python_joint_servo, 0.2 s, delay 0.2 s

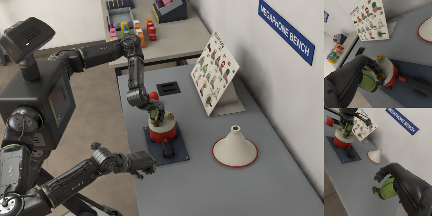R joints 61 75 -60 121 85 -45 -1, 447 -223 203, 15 15 -98, 70 68 21, 19, tips 15 30 124, 24 64 125, 6 64 125, -10 40 66, -21 39 59. L joints 94 29 -108 112 67 -105 147, 442 170 122, 0 0 -100, -43 -90 0, 22, tips 15 -26 124, 24 -62 126, 6 -63 125, -10 -40 66, -21 -39 59. Torso joints 452. Base. Camera 683 -1133 1163, -13 80 -59, 99 10 -8
right.servo_j([1.056, 1.311, -1.052, 2.114, 1.488, -0.794, -0.014])
right.gripper.move(0.019)
right.move_thumb(0.015, 0.030, 0.124)
right.move_index(0.024, 0.064, 0.125)
right.move_middle(0.006, 0.064, 0.125)
right.move_ring(-0.010, 0.040, 0.066)
right.move_little(-0.021, 0.039, 0.059)
left.servo_j([1.632, 0.512, -1.890, 1.950, 1.167, -1.832, 2.570])
left.gripper.move(0.022)
left.move_thumb(0.015, -0.026, 0.124)
left.move_index(0.024, -0.062, 0.126)
left.move_middle(0.006, -0.063, 0.125)
left.move_ring(-0.010, -0.040, 0.066)
left.move_little(-0.021, -0.039, 0.059)
torso.move(0.452)
base.move(0.000, 0.000, 0.000)

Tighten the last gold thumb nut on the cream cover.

right.gripper.move(0.020)
right.move_thumb(0.015, 0.029, 0.124)
left.servo_j([1.653, 0.579, -1.930, 2.052, 1.037, -1.718, 2.370])
left.gripper.move(0.004)
left.move_thumb(0.015, -0.031, 0.123)
left.move_index(0.024, -0.056, 0.126)
left.move_middle(0.006, -0.058, 0.125)
left.move_little(-0.021, -0.039, 0.060)
